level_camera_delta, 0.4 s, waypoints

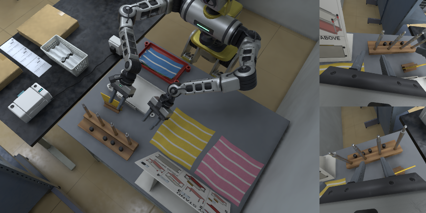R -221 1053 547, -46 71 -54, -76 0 65, 45. L -60 1058 447, -59 64 -48, -64 -1 77, 44. Base. Camera 1236, -1 89 45, 100 1 0

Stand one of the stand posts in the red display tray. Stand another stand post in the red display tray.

R500500500 L500500500 B507500495
